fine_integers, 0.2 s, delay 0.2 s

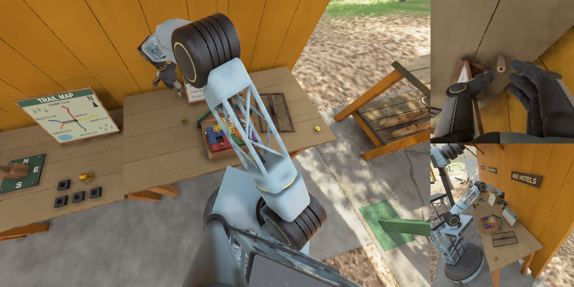R 569 688 88, 26 -7 -96, 42 91 5, 29, tips 0 -27 176, 30 25 178, 0 25 178, -30 25 178. Base. Camera -3 224 760, 39 14 -91, 34 -94 0
56903,68850,8816,6304,27965,-100,2905,0,-2721,17611,3034,2531,17792,0,2514,17838,-3034,2479,17784,0,0,0

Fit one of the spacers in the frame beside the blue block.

56800,68869,7031,6306,27964,-97,2902,0,-2711,17619,3034,2544,17786,0,2500,17844,-3034,2492,17778,-17,0,1
